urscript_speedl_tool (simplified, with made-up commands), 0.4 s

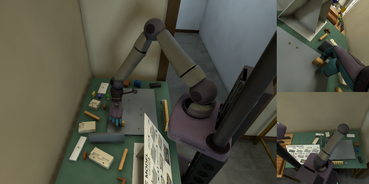R -75 834 633, 2 100 -3, 0 -3 -100, 25, tips 15 27 124, 23 67 125, 6 67 125, -10 40 66, -21 39 60. Base. Camera 889, 3 68 73, 100 -4 0

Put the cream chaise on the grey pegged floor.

speedl(in_tool([-0.087, 0.008, -0.091, 0.01, -0.01, -0.07]), a=5)
rq_move(150)
set_thumb([0.000, -0.027, 0.000])
set_index([0.000, 0.028, 0.000])
set_middle([0.000, 0.027, 0.000])
set_ring([0.000, 0.000, 0.000])
set_little([0.000, 0.000, 0.000])
set_base([0.000, 0.000, 0.000])
